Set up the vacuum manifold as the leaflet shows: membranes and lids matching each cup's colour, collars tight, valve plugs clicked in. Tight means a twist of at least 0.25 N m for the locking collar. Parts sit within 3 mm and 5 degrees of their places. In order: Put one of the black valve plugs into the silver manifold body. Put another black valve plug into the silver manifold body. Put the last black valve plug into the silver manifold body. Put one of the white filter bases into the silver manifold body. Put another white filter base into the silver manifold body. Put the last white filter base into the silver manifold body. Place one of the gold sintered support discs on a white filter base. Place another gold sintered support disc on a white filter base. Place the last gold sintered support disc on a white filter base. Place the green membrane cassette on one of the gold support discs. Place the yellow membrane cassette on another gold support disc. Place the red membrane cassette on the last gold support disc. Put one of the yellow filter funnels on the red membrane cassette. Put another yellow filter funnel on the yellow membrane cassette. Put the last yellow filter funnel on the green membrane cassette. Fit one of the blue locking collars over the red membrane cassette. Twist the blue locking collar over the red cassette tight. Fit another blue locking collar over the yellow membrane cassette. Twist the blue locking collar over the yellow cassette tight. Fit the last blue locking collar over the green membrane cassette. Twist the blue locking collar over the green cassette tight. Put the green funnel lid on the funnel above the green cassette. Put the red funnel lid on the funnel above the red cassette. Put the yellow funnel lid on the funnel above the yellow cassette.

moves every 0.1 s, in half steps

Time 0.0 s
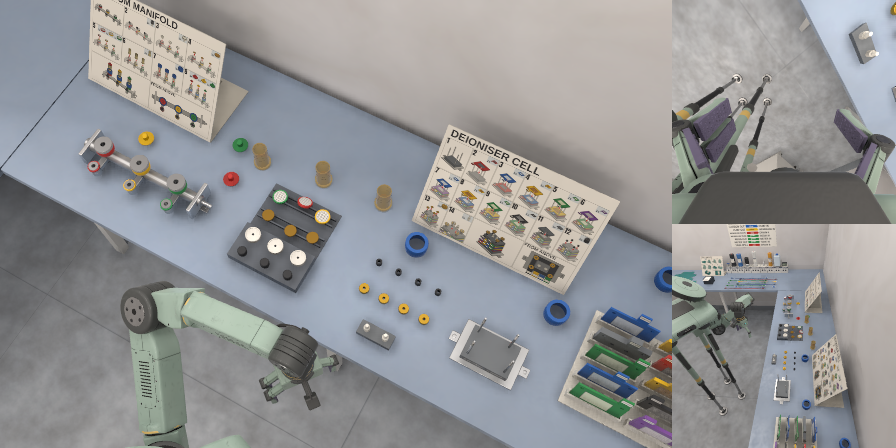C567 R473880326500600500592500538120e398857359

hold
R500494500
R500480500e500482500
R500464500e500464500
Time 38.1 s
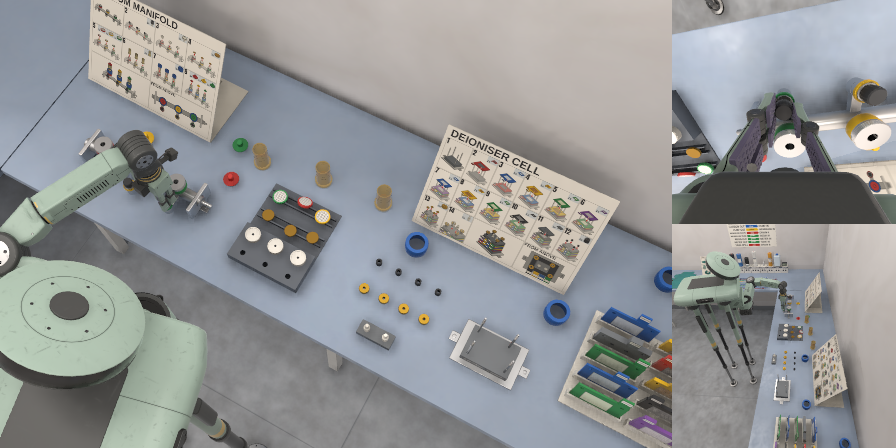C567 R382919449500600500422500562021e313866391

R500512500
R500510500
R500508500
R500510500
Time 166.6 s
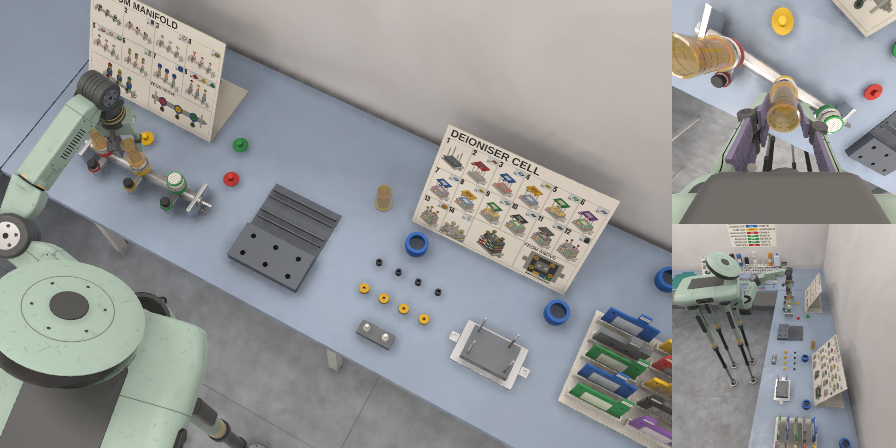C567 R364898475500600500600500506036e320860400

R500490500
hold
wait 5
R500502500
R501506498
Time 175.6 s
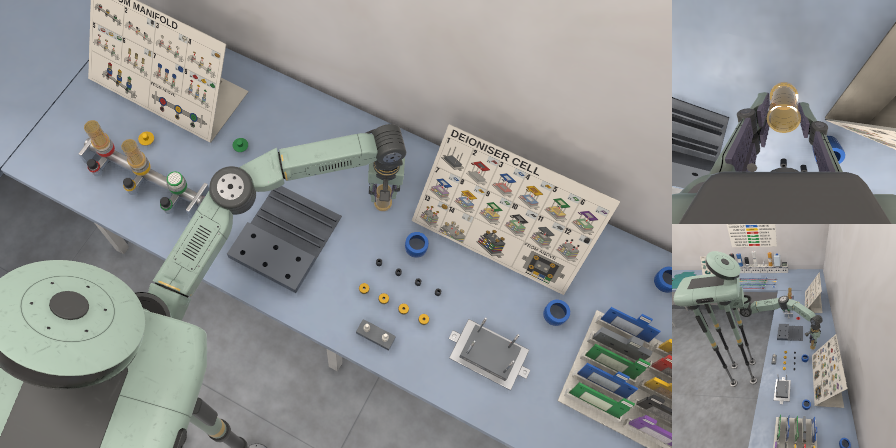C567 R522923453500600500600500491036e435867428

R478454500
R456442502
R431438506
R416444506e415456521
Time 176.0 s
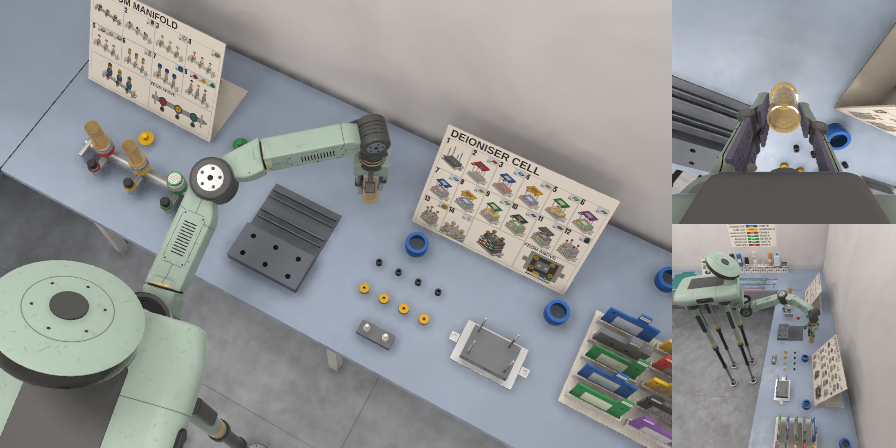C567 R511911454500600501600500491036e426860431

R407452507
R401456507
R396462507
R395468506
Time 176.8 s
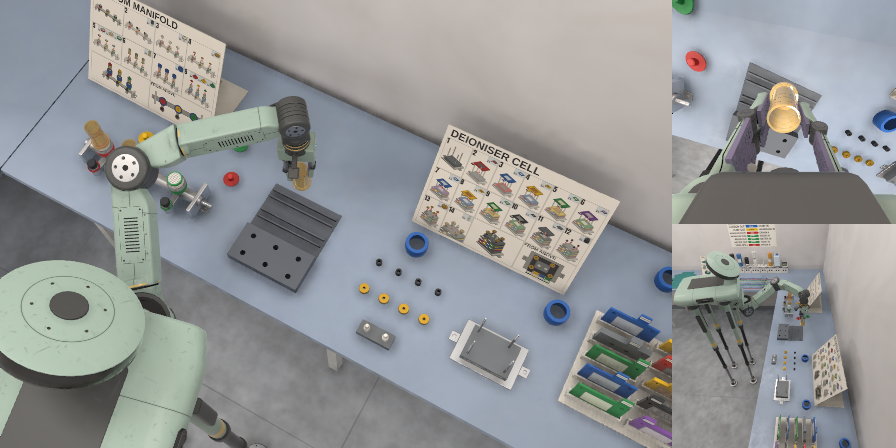C567 R467897456500600501600500491036e383849433

R394480508
R395482506
R392484507e407494468
R394488508e412496466
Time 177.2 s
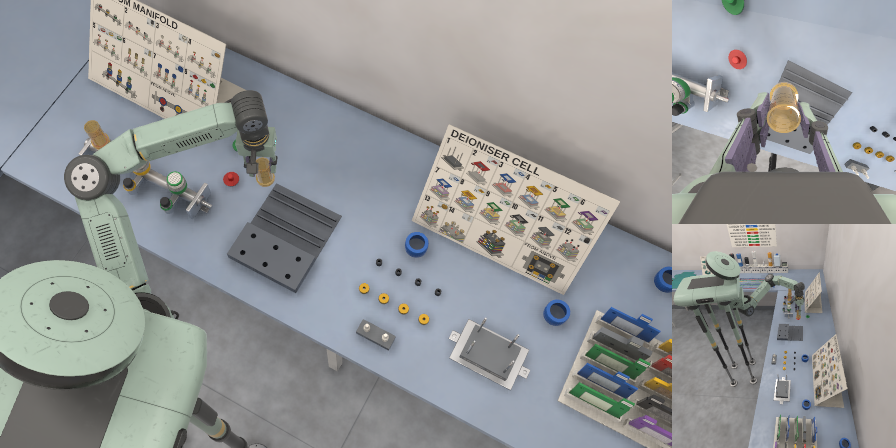C567 R445893457500600501600500491036e363848428

R394488508e415504465
R392490507e418508462
R394494508e422510459
R394494508e427512457
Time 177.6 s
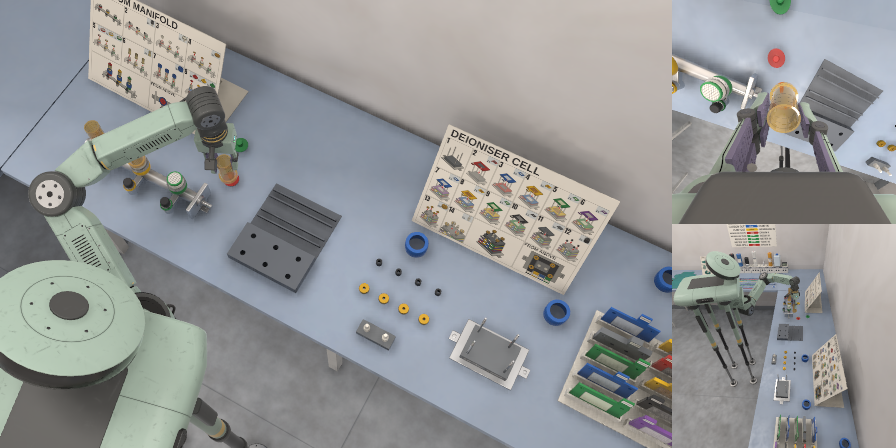C567 R422891459500600500600500491036e345849419

R395496506e430514454
R392500507e433518452
R401506507500502500500e439518453
R407510507
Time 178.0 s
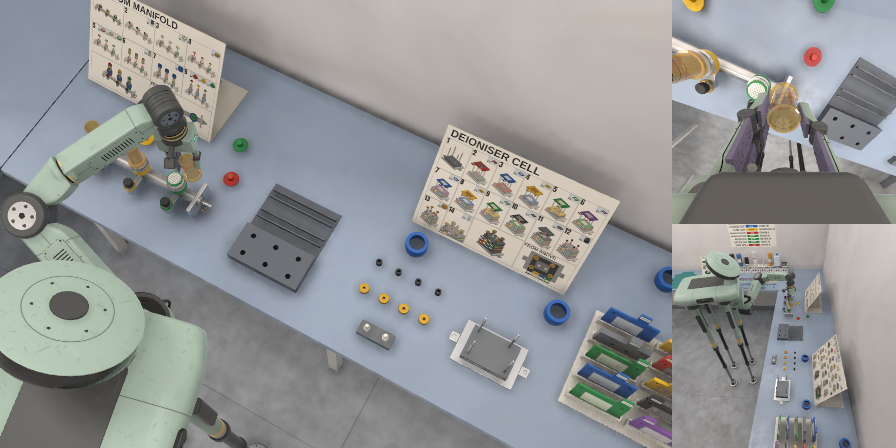C567 R400892460501600501599499490036e331853409

R425516505
R445520502
R469520503
R485516501499500502500
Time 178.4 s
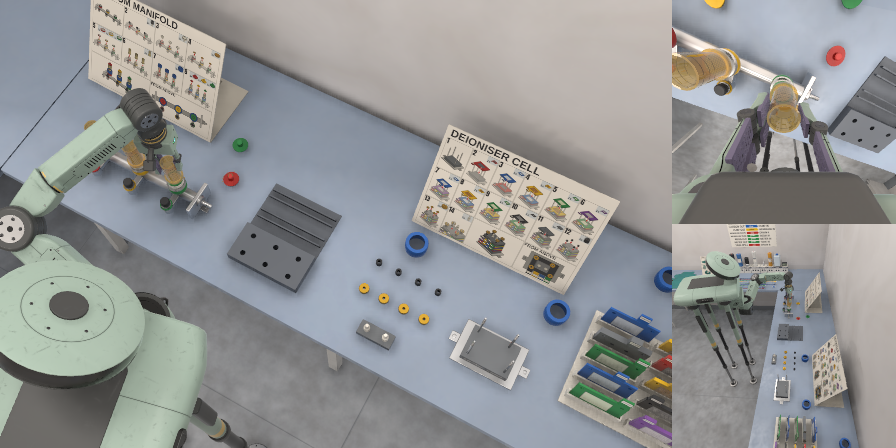C567 R390896461500600500599500490036e324857403

hold
hold
R499500502
hold
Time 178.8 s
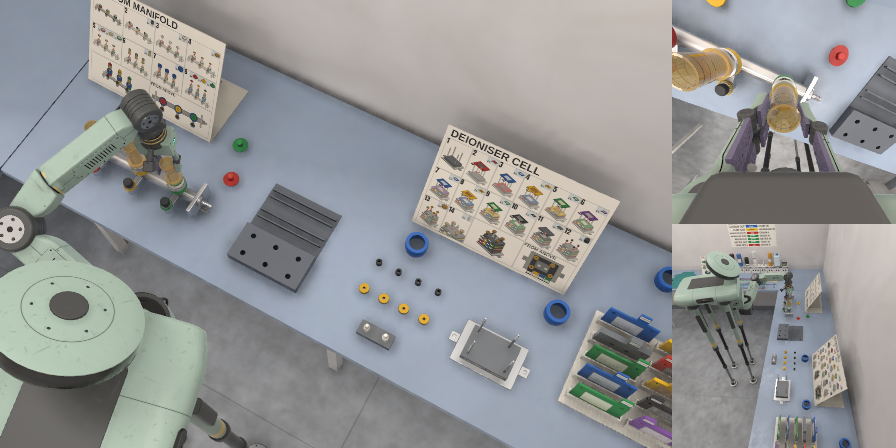C567 R389896461500600500599500490036e323857403

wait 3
R500502500
R502506501
R502508501
R500510500
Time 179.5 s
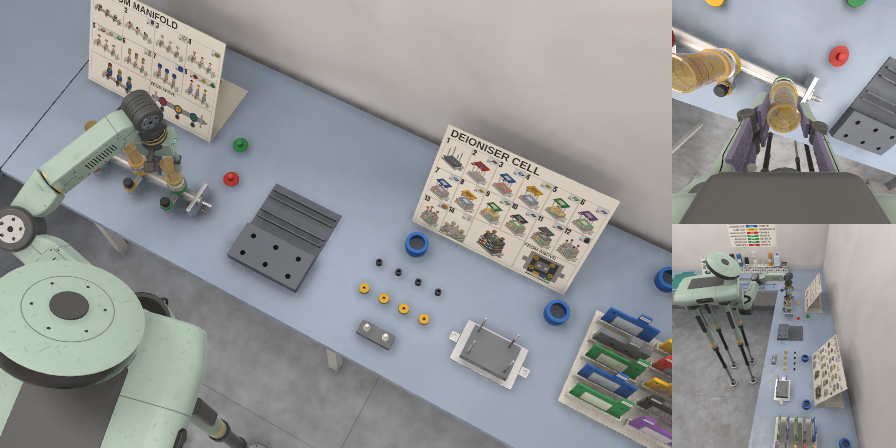C567 R389898461500600500599500490036e323858403

R500510500
R500512500
R500510500
hold
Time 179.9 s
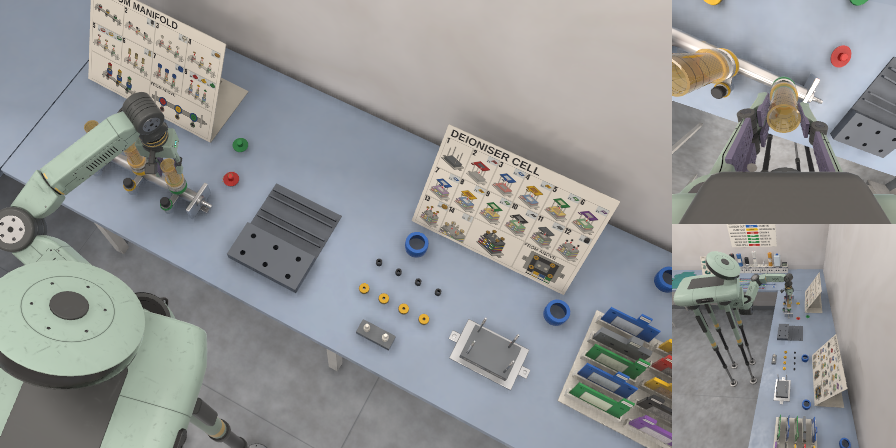C567 R389900461500600500599500490036e323859403

hold
hold
R500502500500500500516
hold
hold
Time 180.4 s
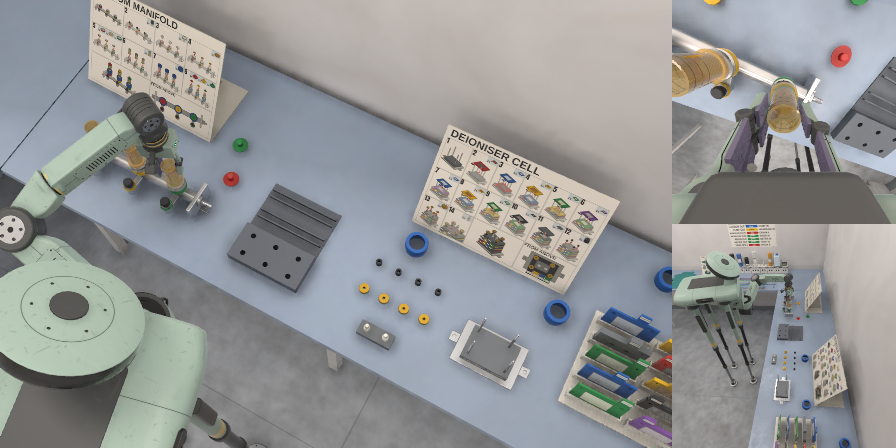C567 R389900461500600500600500490043e323859403

hold
hold
hold
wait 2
R500486500
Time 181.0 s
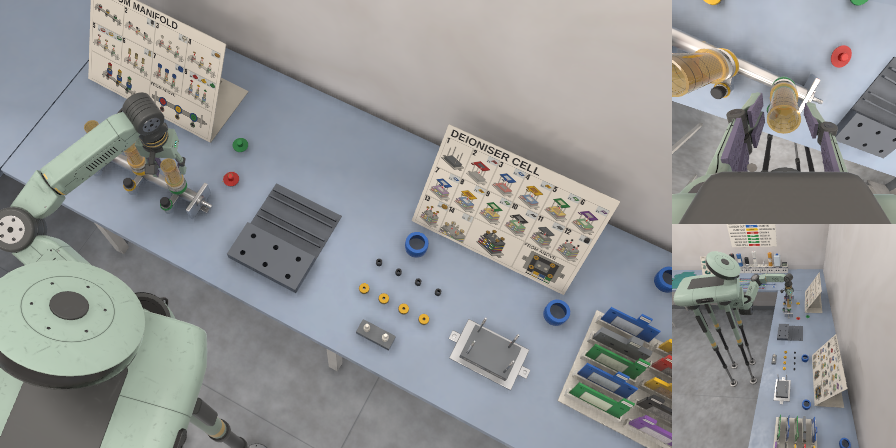C567 R389900461500600500600500490053e323859403

R503470499500498500500
R515450495500492500500
R533440491500482500519
R567452483500466500500
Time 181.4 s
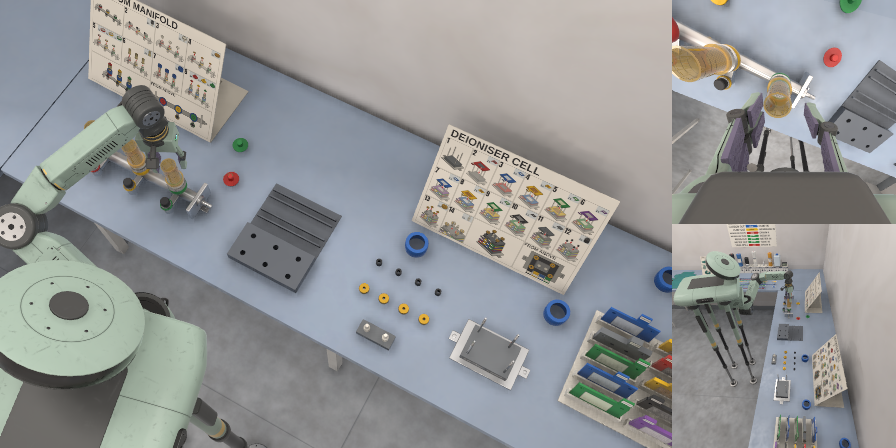C567 R393891460500600500600500497054e326854404

R593472476500452500500
R605488472500446500500
R607496473500444500500e558472538
R610500472500442500500e561496552
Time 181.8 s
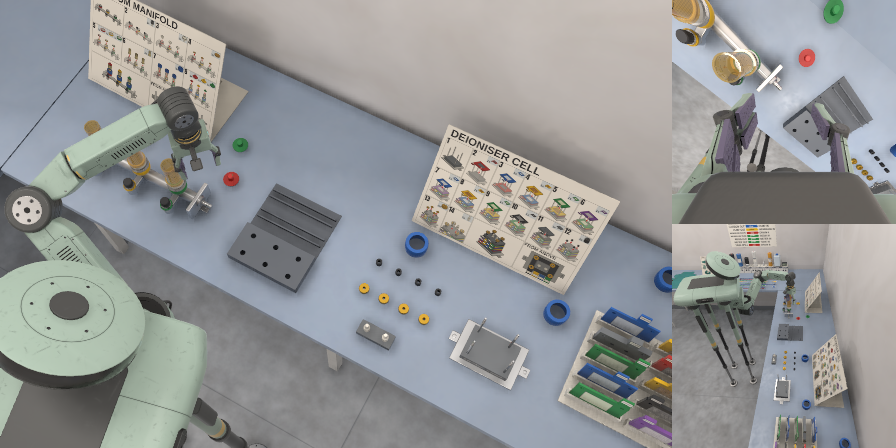C567 R414886455499600500594501534072e338844411

R610504470499440497500e566506556
R608508471501442498500e571512555
R610510472501442498500e578502547
R607510473501442498500e581504544
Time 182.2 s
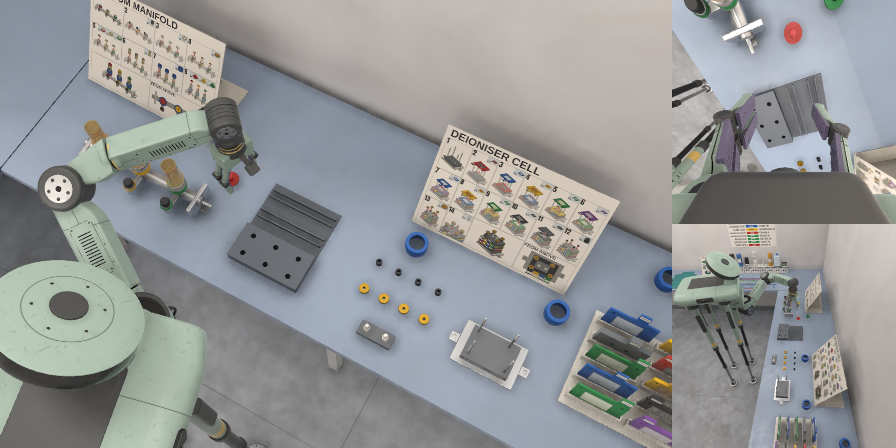C567 R438888449499600500571500570072e354845422

R605510472501442498500e584504539
R608514471501442498500e591510537
R610516472501442498500e595508531
R607516473501444498500e596516529
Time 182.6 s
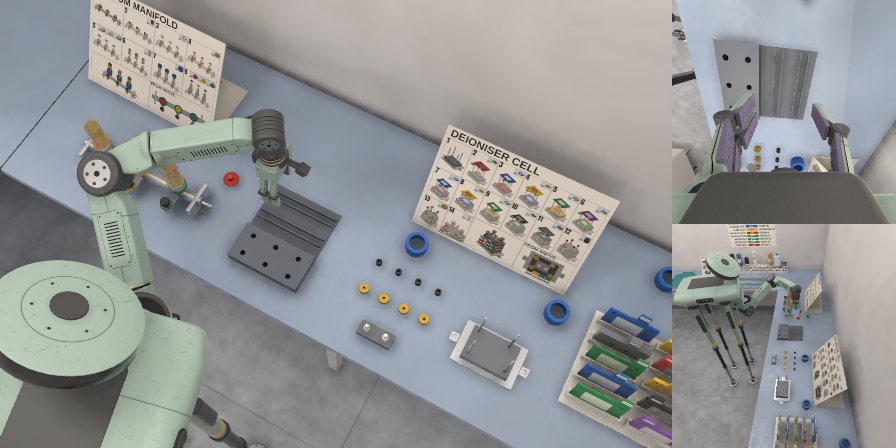C567 R461891443499600500535500594072e373847430

R605518472501444498500e597510521
R605520472500442500500
R605520472501442498500e599506504
R607522473501444498500e602522503
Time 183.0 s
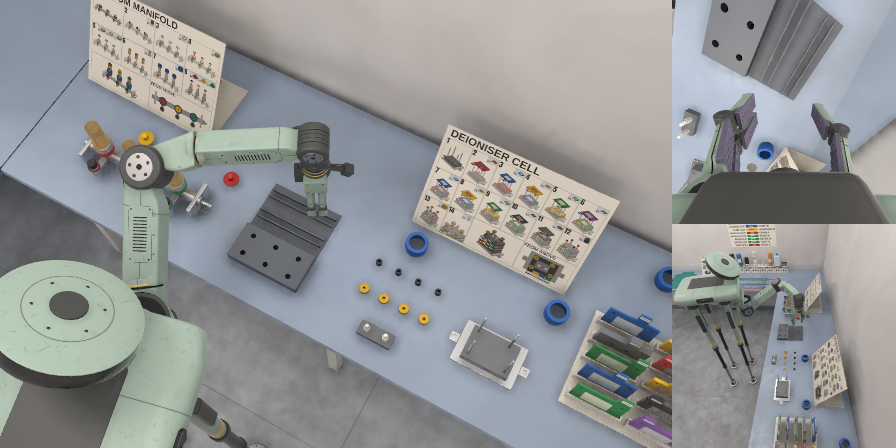C567 R483895437499600500494500600072e395848433

R607528473501444498500e600518496
R607530473501442498500e600508485
R604528474503444499500e597506477
R602532475503446499500
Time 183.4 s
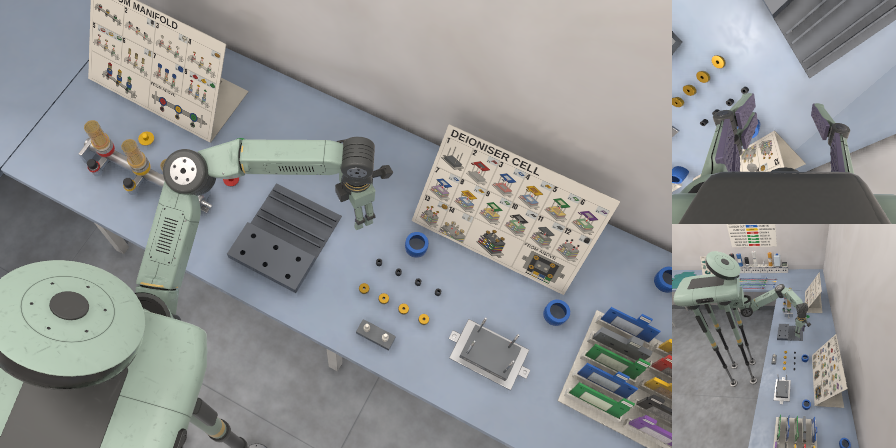C567 R506901431499600500454500589072e417851430

R602538475501446498500
R599542476501446498500
R597546476501448498500
R590552477503452497500
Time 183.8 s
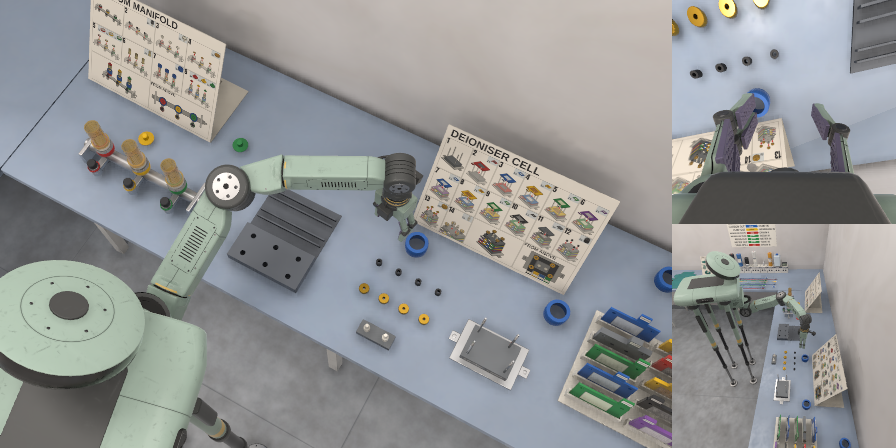C567 R528909425499600499423499564072e438856422

R578558481503458497500
R556556489501470498500
R536552495501480498500
R520540499501490498500
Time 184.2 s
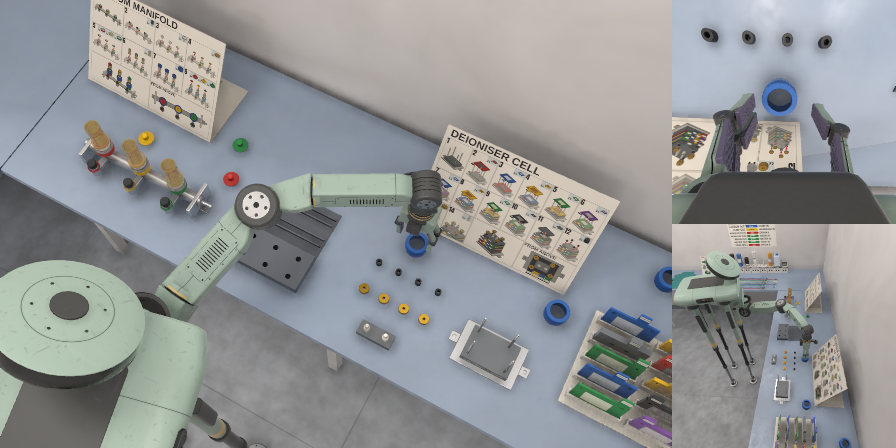C567 R541921422499600500410499544072e451863415

R509526499501496498500
R502512501
R499504502
hold
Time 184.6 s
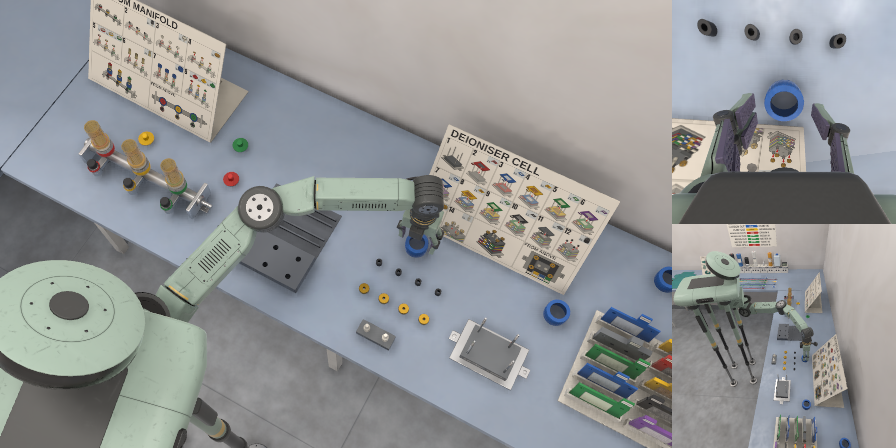C567 R542924422500600500409500542072e452865415

hold
hold
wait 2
R500510500
R500522500
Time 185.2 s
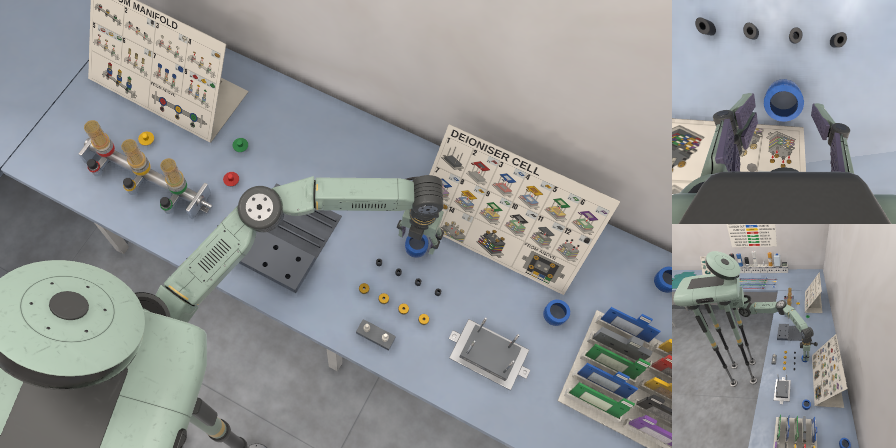C567 R542926422500600500409500542072e452865416

R500534500
R500538500
R500532500
R500520500
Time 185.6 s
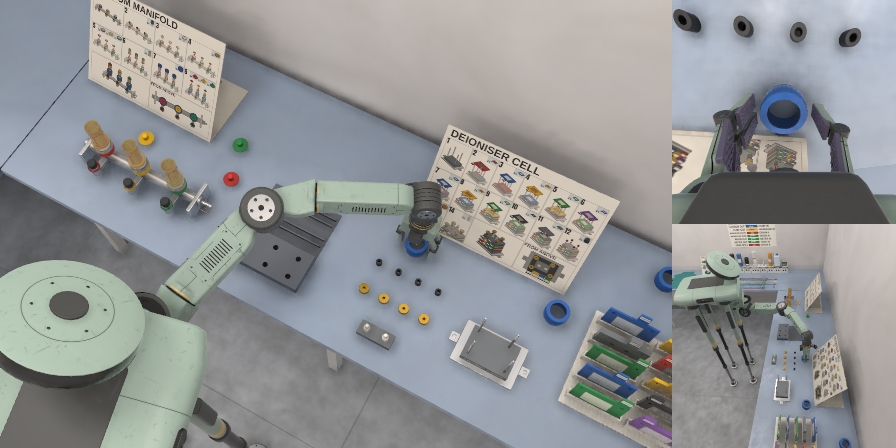C567 R542933422500600500409500542072e452869416

R500508500
R500502500
hold
R500500500500500500476
hold
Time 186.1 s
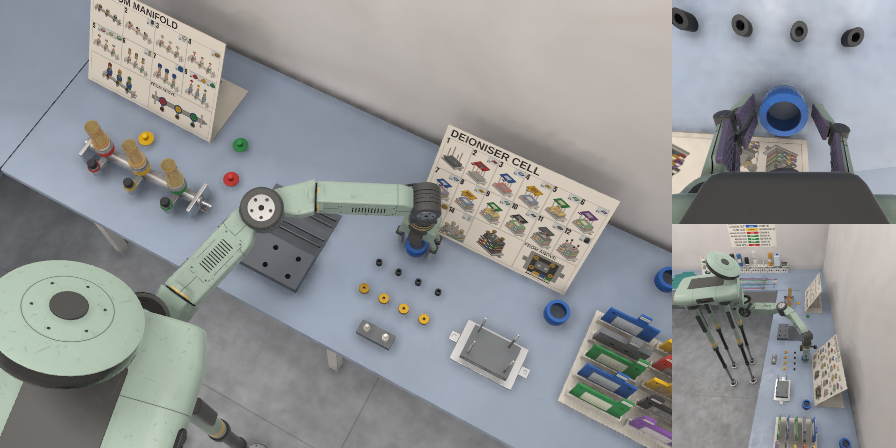C567 R542933422500600500409500542070e451869417

hold
hold
hold
hold
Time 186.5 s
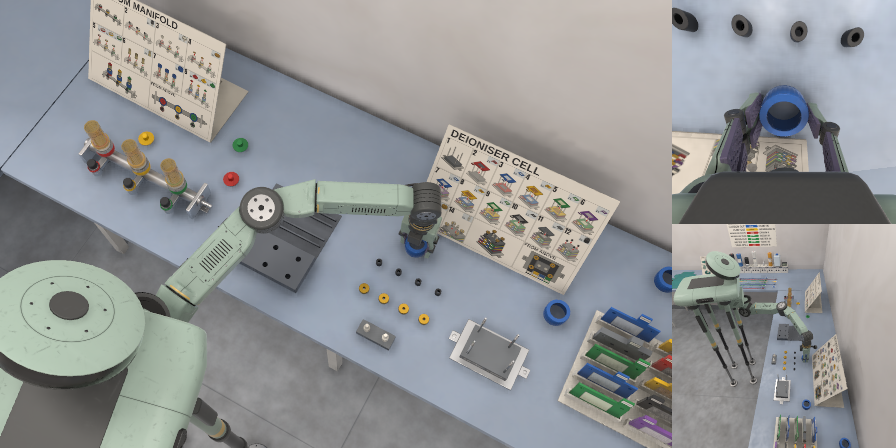C567 R542933422500600500409500542056e452869417

hold
hold
R502500501500500500490
hold
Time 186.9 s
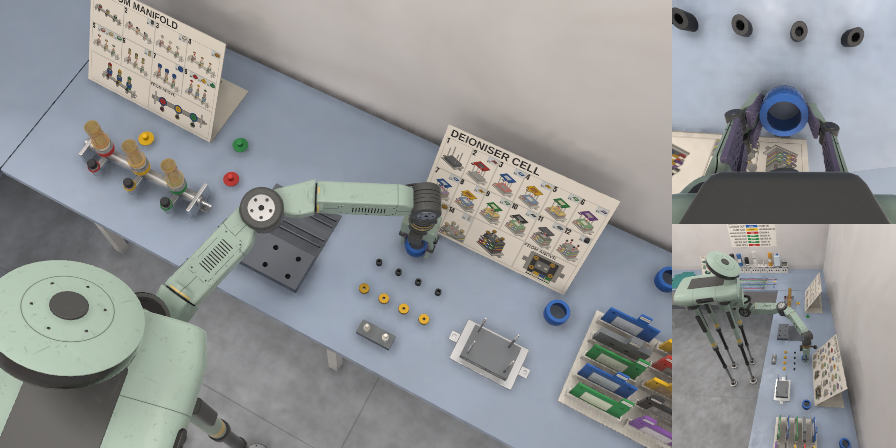C567 R542933422500600500409500542055e452869417

R500500500
hold
hold
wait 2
R498486499
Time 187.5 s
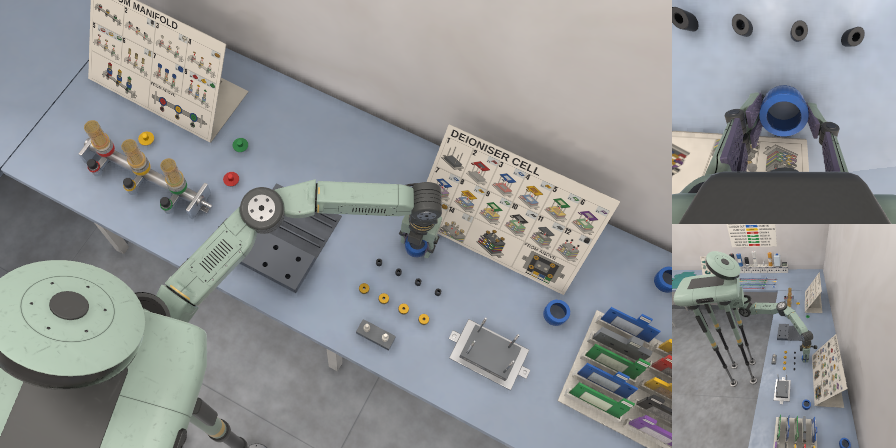C567 R542933422500600500409500542055e452869417

R495470502500498500500
R477446508500490500500
R458432514500484500500
R434426521500474500500
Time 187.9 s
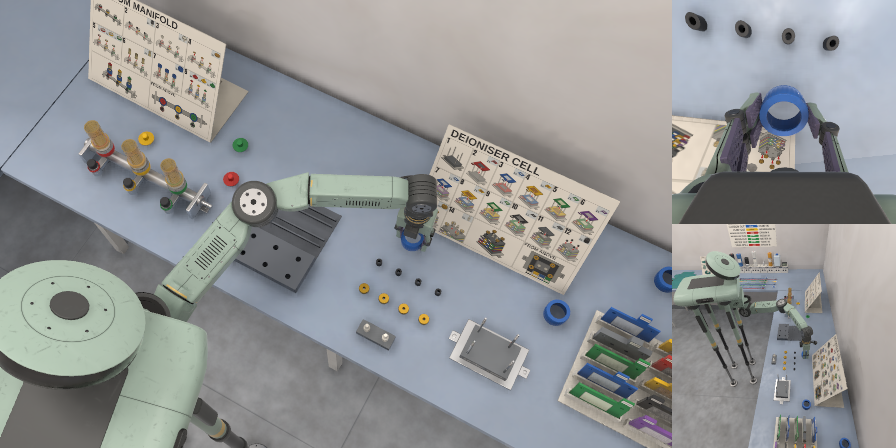C567 R537923424500600501407500536055e447863419

R418432528497468501500
R409444531497464501500
R402448533499460502500e405474540
R397454533499460502500e404482538
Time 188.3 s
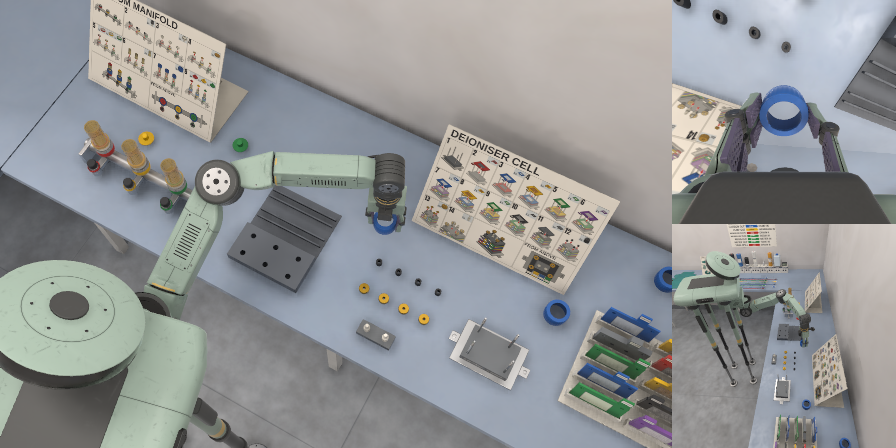C567 R518910430501600501401501511055e427854427

R398460536497460501500e406490532
R396462537499458502500e403496529
R394464536499458502500
R396468535499460502500
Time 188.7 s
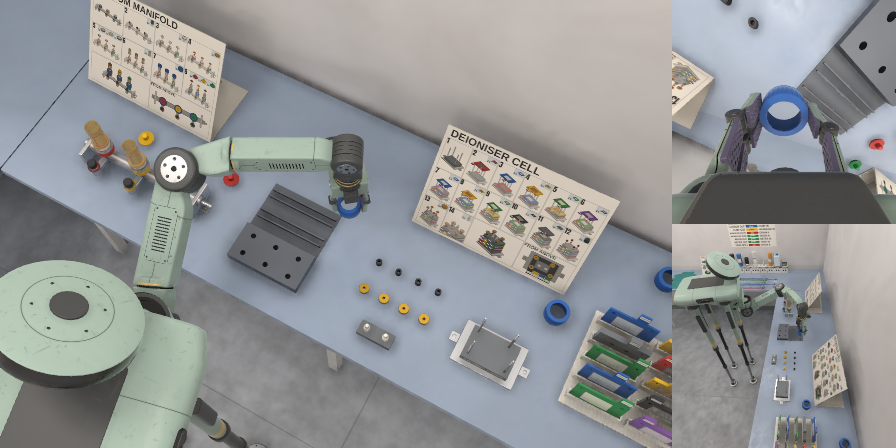C567 R496902437501600501402501481055e406851433

R394470534497458501500e403488505
R394472536497456501500e405506506
R395474539499458502500e408504501
R396476537499458502500
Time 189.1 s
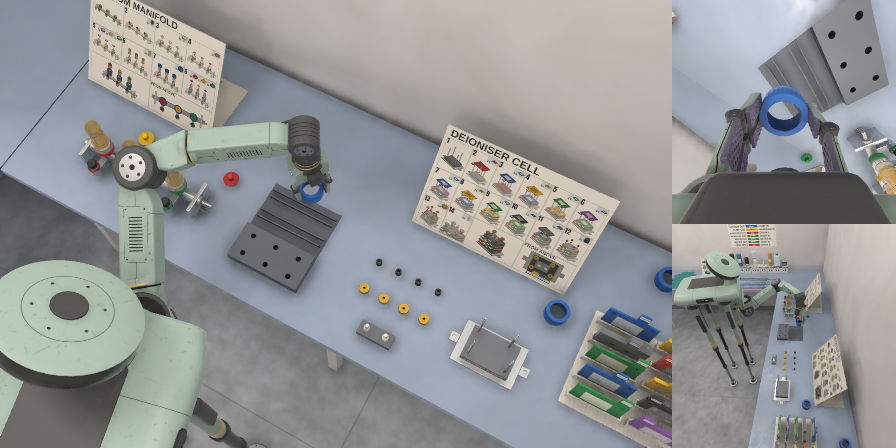C567 R474896445501600501412501452055e385850434

R394476536499458502500
R394478536499458502500
R391478537497456501500
R394480536497458501500
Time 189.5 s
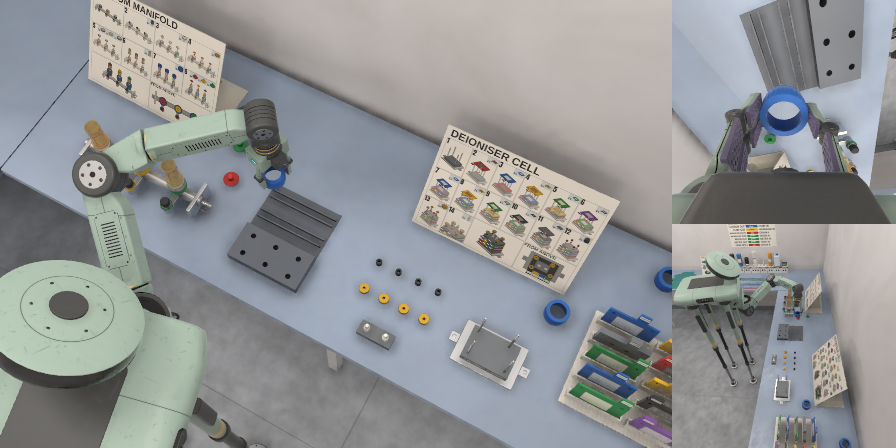C567 R451891452500600501431501427055e366847428

R391482537499456502500
R393482538500458500500e426498463
R391482537500456500500e430500460
R389484536499456502500e437498458
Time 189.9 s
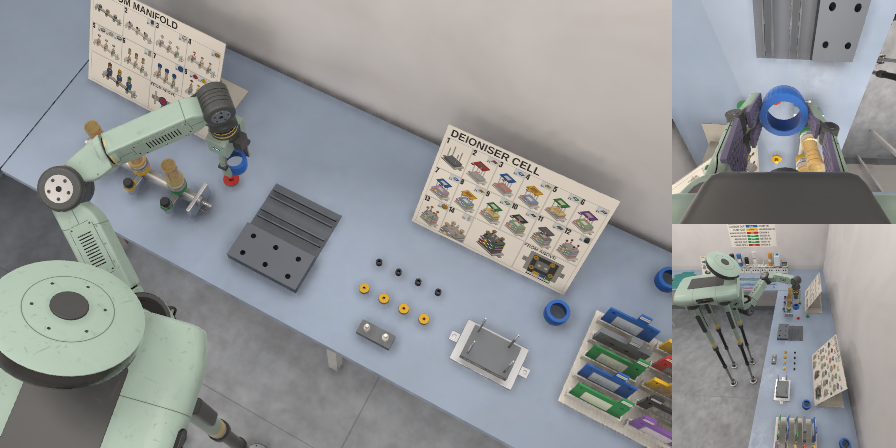C567 R428887460501600500457501410055e349846420

R391486537499456502500
R396488537499458502500
R391488537499458502500
R389488536502458501500
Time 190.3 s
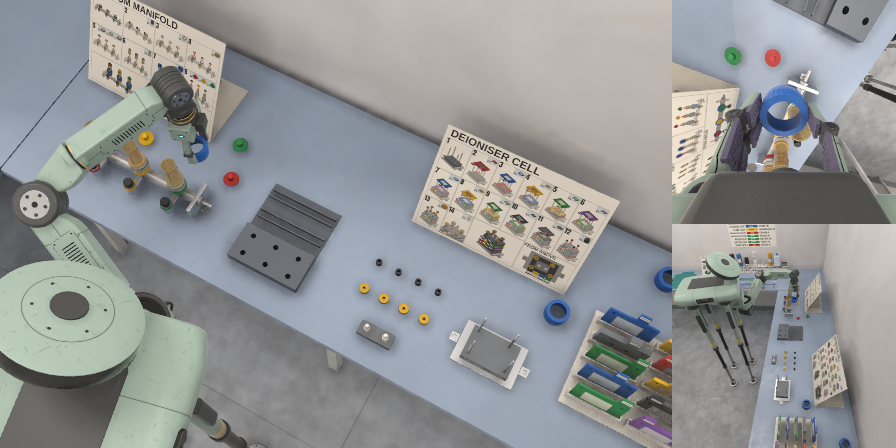C567 R405884467500600500488500401055e338844411

R394490536502458501500
R394492536499458502500
R396494537499458502500e475504477
R391494537502456501500
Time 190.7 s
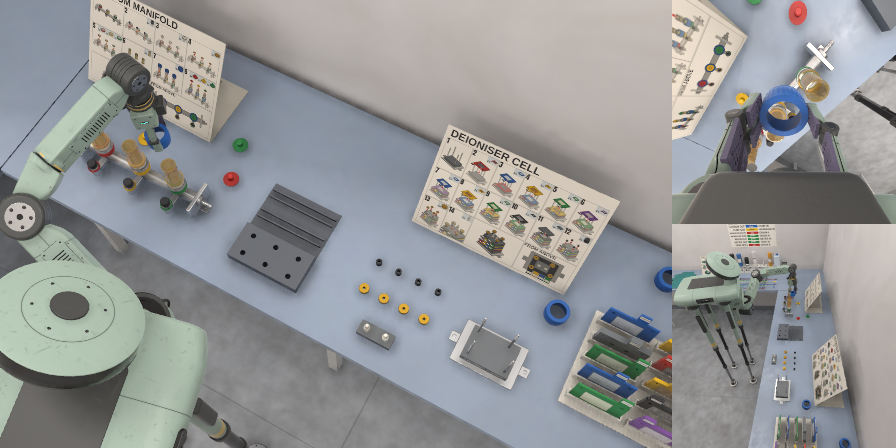C567 R382882475500600500520500402055e331844404

R391498537502456501500
R394500536500458500500
R396502537499458502500
R398506536501460503500
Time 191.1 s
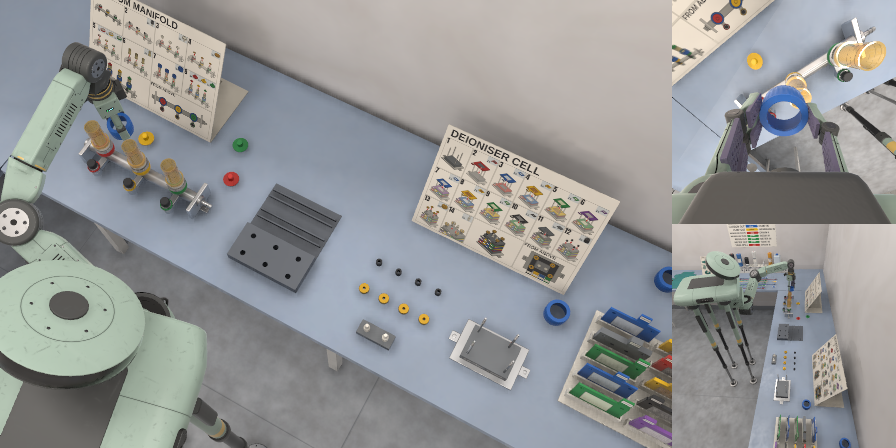C567 R359882483501600500550499413055e328845401

R403512533501462503500
R421518527502468501500
R441522520502476501500
R467522513501486503500
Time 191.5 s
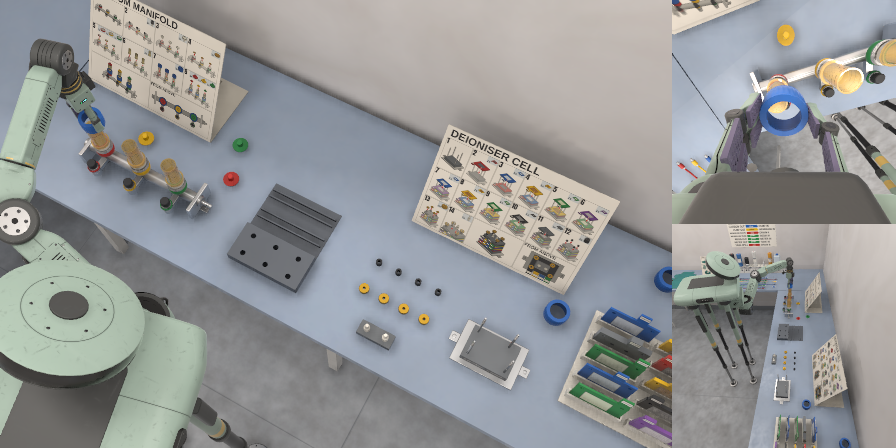C567 R341885488500600500569500428055e327847402

R484518507
R497510503500498500500
hold
R500500500500500500500
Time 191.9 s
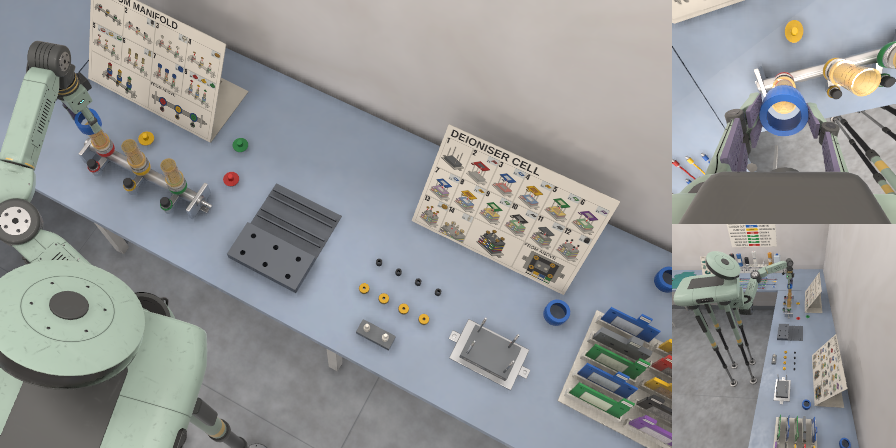C567 R339888489500600500571500430055e327848402

hold
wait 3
R502506501
R502514501
R500528500
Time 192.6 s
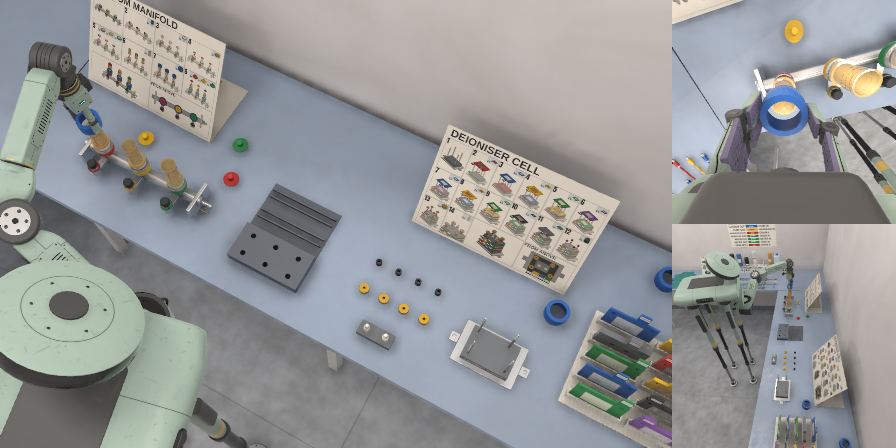C567 R339889489500600500571500430055e327849402

R500540500
R500548500
R500550500
R500548500
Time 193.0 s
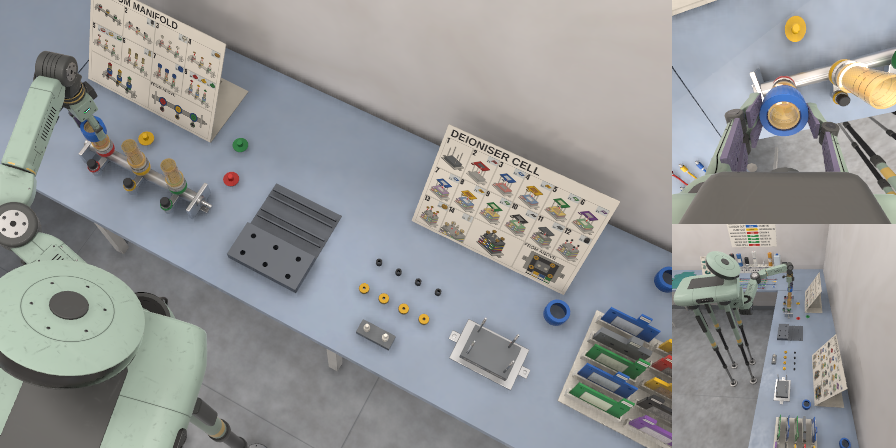C567 R339899489500600500571500430055e324853401

R500546500
R500540500
R500536500e490524498
R500530500
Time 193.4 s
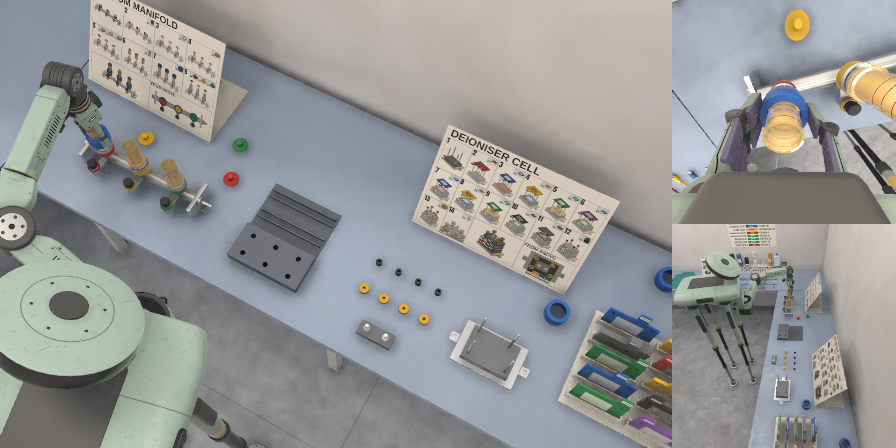C567 R339908489500600500571500430055e322857401

R500526500
R501522498
R500516500
R500510500
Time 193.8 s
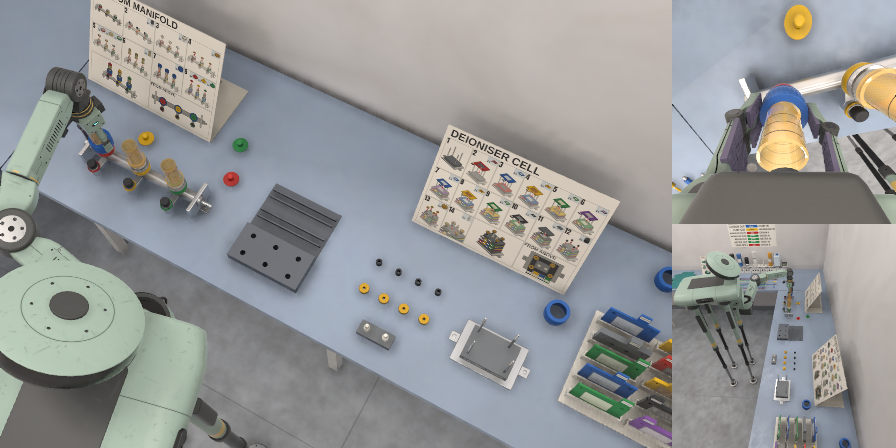C567 R339913489500600500571500430055e321860401

R500506500
R500504500
hold
hold
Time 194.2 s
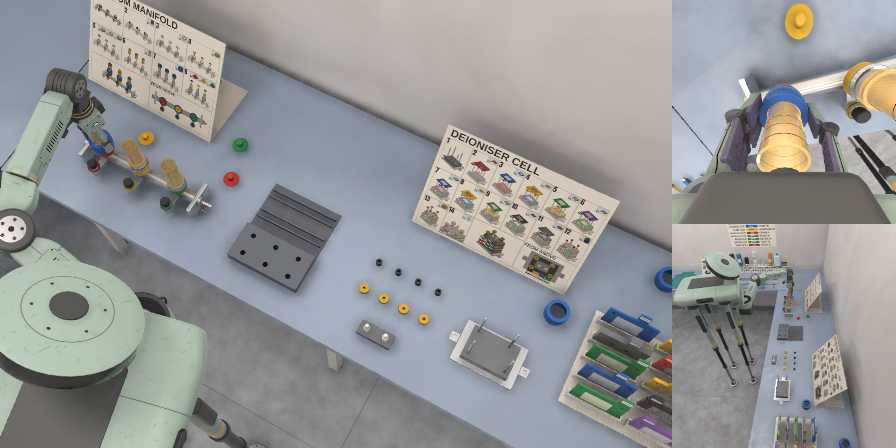C567 R339913489500600500571500430055e321860401

R500502500500526500500
R500502500500556500500
R500502500500582500500
R500502500500598500500
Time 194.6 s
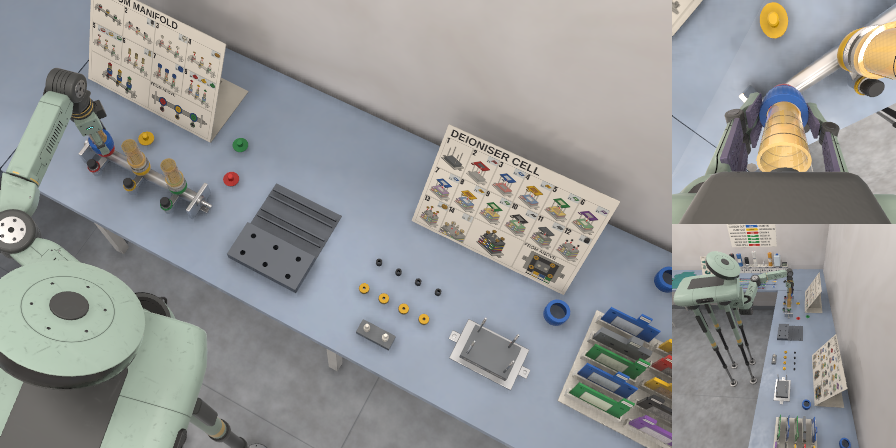C567 R339913489500600500533500406055e321861401

R500502500500604500500
R500502500500604500500
R500502500500606500500
R500502500500608500500
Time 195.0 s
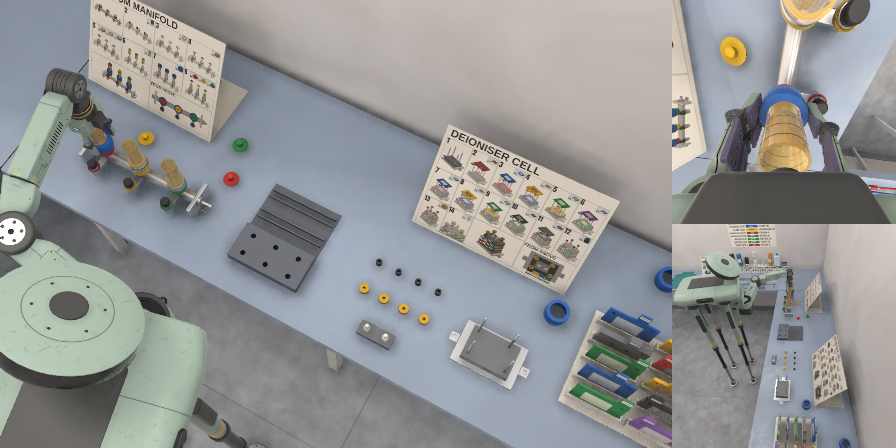C567 R339913489500600500457500410055e320864401

R502502501500606500500
R502502501500604500500
R502502501501608498500
R500502500500606500500
